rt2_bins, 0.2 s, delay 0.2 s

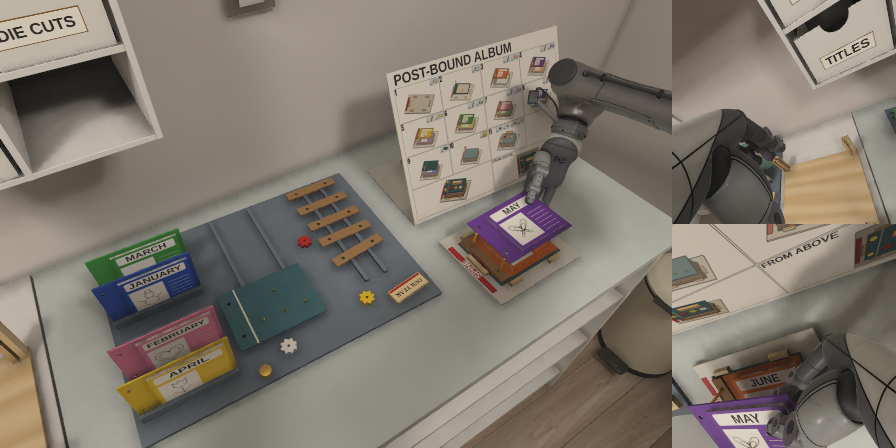R 350 -599 858, -13 98 -14, 5 -14 -99, 0, tips 17 41 134, 26 57 136, 7 57 135, -11 56 131. L 673 250 1166, 0 0 -100, -100 0 0, 104, tips 9 10 133, 25 -112 135, 7 -113 135, -11 -113 131. Base. Camera 280 118 1473, 40 -54 -74, -81 -59 0

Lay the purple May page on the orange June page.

0 128 129 125 128 128 128 255 128 128 128 128 128 128 128 128 128 128 128 128 128 128 128 128 128 128 0 128 128 128 128 128 128 128 128 128 128 128 128 128 128 128
